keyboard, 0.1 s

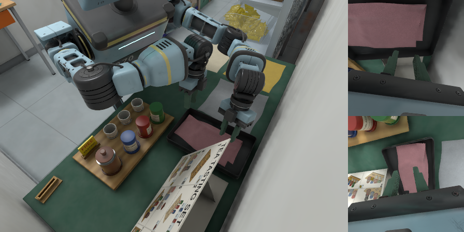R 36 566 511, -9 98 -16, 54 18 82, 32. L 164 620 397, -21 93 -31, 65 -11 -76, 34. Base. Camera 729, -3 78 62, 100 4 0

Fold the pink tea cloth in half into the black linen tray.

R> a1 r1 s2 L> a5 f5 s8 i1 q3 j1
